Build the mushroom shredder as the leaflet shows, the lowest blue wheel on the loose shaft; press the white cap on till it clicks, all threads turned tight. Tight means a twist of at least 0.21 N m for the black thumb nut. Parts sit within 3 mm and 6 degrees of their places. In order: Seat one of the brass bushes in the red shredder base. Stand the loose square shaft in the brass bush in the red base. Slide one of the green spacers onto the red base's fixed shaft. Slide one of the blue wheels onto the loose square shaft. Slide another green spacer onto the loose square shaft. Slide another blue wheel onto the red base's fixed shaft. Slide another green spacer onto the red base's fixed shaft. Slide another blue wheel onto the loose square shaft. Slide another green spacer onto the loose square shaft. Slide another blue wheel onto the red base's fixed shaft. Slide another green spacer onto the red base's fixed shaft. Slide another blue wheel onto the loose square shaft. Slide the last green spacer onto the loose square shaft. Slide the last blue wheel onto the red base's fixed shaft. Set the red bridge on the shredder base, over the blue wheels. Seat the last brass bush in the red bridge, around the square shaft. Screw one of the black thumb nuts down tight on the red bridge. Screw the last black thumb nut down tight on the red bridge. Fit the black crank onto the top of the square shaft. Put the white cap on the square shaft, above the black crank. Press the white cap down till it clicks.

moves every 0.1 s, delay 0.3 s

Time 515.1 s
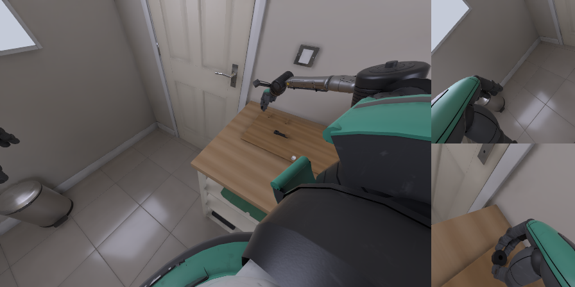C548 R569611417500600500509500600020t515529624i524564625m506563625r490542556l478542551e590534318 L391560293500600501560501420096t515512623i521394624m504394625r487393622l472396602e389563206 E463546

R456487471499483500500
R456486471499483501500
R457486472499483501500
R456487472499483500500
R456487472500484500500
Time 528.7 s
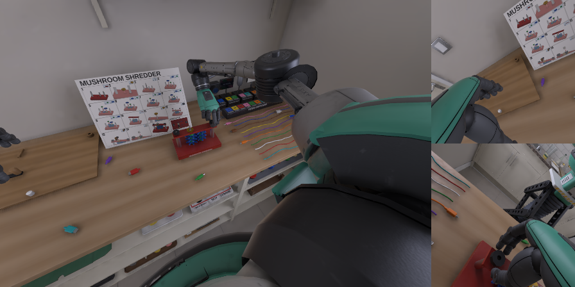C548 R500602373499600501555501416032t514522625i524570626m506568625r490542557l478542551e537534334 L391561293500600501560500420096t515512623i521394624m504394625r487393622l472396602e390563206 E463546

R500499499500448499500r500500502l501499504
R500500500501448499500r500500502
R500499500501448500500
R500499500500448500500e533489496
R501500500500448499500
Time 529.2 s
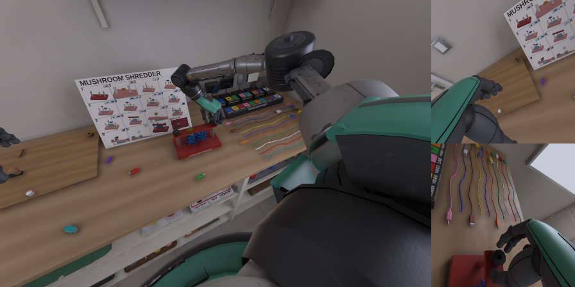C548 R500601373499600500600501501035t515522625i524572626m506571625r490541564l478539558e543526334 L391560293500600501560500420096t515512623i521394624m504394625r487393622l472396602e390563206 E463546

R501500500500448500500e543500491
R501502500500448500500
R501501500500448500500
R501500500500448500500e549516481
R501500500500447500500
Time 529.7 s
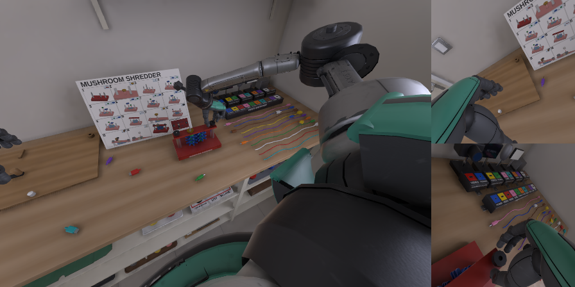C548 R499602373500600499554501584035t515522625i524572626m506571625r490541566l479539559e562523331 L391561293500600501560501420096t515512623i521394624m504394625r487393622l472396602e390563206 E463546

R502500501500449500500
R501498501500466501500
R501499502500487502500
R500500502500498501500
R500500501
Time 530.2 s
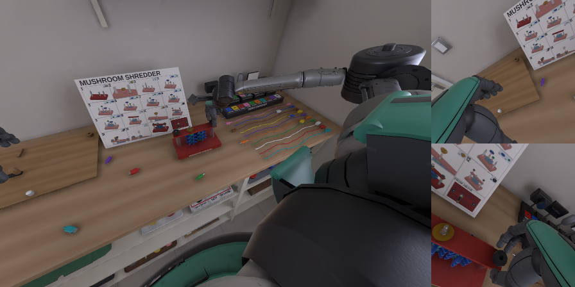C548 R499601372502600500460501592035t515522625i524572626m506571625r490541566l479539559e585529321 L391560293500600501560500420096t515512623i521394624m504394625r487393622l472396602e389563206 E463546

Rt500502500i500496500m501499501
R501500500500502501500t500508500i500493500m501494501
R502501501500506501500t500511500i500493499m500489500
R501501500499523500500t500505500i500493500m500494500
R500501500499541500500t500501499i499498499m500499499
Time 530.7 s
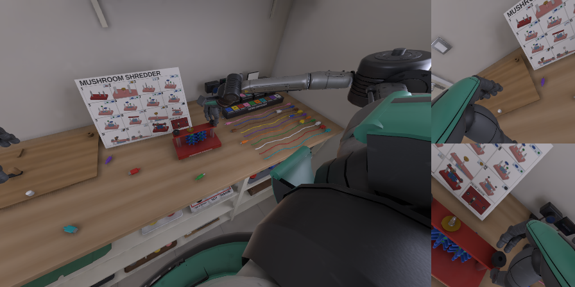C548 R499601372501600500449500586034t515522625i524571626m506571625r490541566l479539559e587529320 L391560293500600501560500420096t515512623i521394624m504394625r487393622l472396602e390563206 E463546

R499501500500551500500t501505498i499496499m500499499
R499500500500554500500t502510497i499495498m500496498r500500497l501501498e457491522
R498499500500554499500t503513497i499494498m500495498
R498499500500554499500r500500497l501500497
R498499500500553500500i499495499m500497499r500500497l501500498
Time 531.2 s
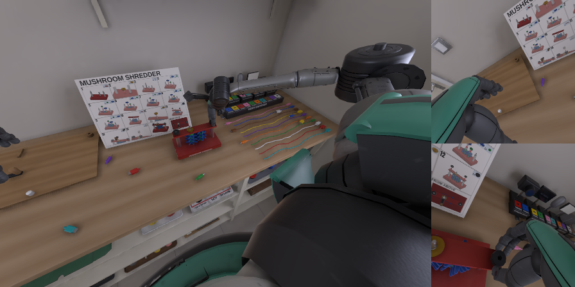C548 R500602373499600499500501600022t514527624i524565625m506564625r490541566l479539559e579528325 L391560293500600501560501420096t515512623i521394624m504394625r487393622l472396602e390563206 E463546

R498499500500553500500t505512497l500500498
R499499500499554500500r500500497l500500498e460505506
R499499500499554500500l500500498e461504504
R499499501499554500500r500501497l500501498e466502501
R499499501499553500500e470501499
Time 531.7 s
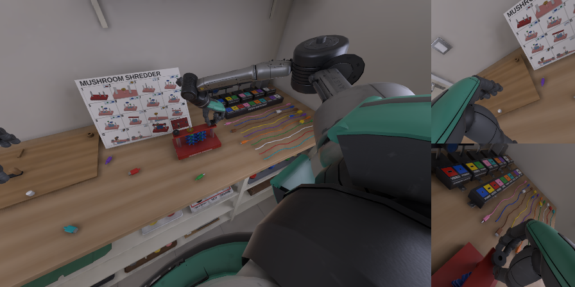C548 R500602373499600501584501554020t513528624i524564625m506563625r490541561l479539556e555528333 L391561293500600501560501420096t515512623i521394624m504394625r487393622l472396602e390563206 E463546

R499499501499553501500m499496498r500501498l500501498
R500499501499554501500
R500499501499554501500
R501499501499554501500t504511498i499493498r500501499l500501499
R501500501500554501500e508505502
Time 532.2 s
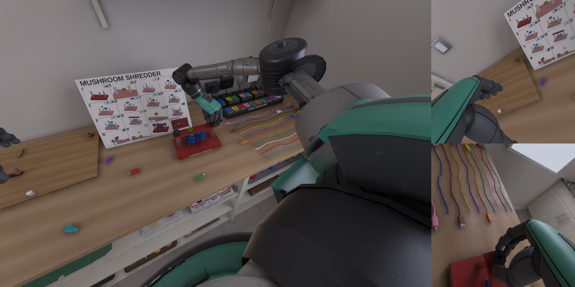C548 R500602373500600501591500458020t514529624i524565626m506564625r490542558l478541553e538530334 L391561293500600501560501420096t515512623i521394624m504394625r487393622l472396602e390563206 E463546

R501500501500552501500
R502499501499536501500
R502499501499515501500
hold
hold
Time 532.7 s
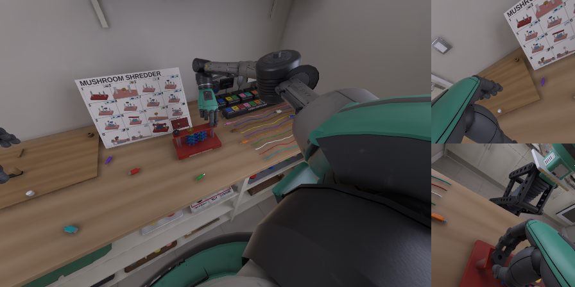C548 R500602373501600501514501401020t514528624i524565626m505563624r490542556l478542551e540535334 L391561293500600501560500420096t515512623i521394624m504394625r487393622l472396602e390563206 E463546

R502499500500497501500t503507499i499496499m500498500
R503499500500494502500t500501500i500499500m500499500
R502499501500492501500t500499500i500501500m500501500
R502499501500488501500t500499500i500502500m500502500
R502499500501473501500t501498500i500502500m500502500
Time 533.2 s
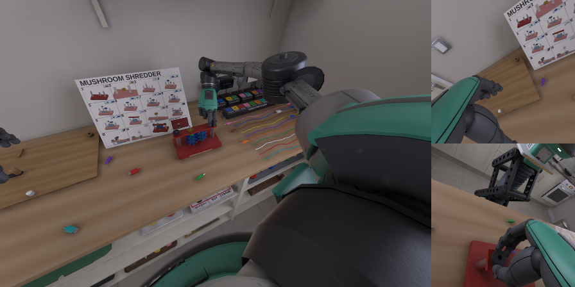C548 R500602373501600500503500400020t514528625i524564625m505563624r490542556l478542551e542535334 L391561293500600501560500420096t515512623i521394624m504394625r487393622l472396602e390563206 E463546

R501499500501457500500t501498500i500503500m500502500
R499499500501449500500t501495500i500506500m500506500r500499502l500499502
R498500500501448500500i500504500m501506500r500497503l501498503
R499499499501448499500r500498506l501498505
R500499499500448499500t500500499r500499504l500500504
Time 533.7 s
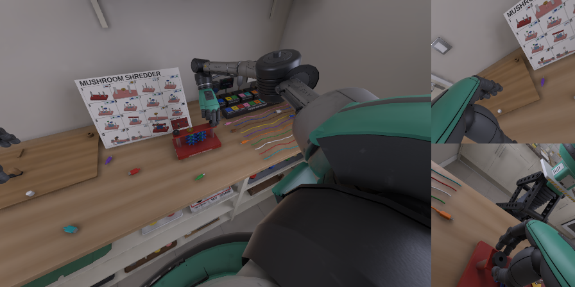C548 R501602374499600500543501410026t514525625i524567626m505566625r490542556l478542551e537534334 L391561293500600501560501420096t515512623i521394624m504394625r487393622l472396602e389563206 E463546

R501499500500448500500r500500503l500500502
R501500500500448500500r500500502l500500502e523482499
R500500500501448499500r500500502
R500499500501449499500r500500502l500500502
R500500499500449500500r500500502
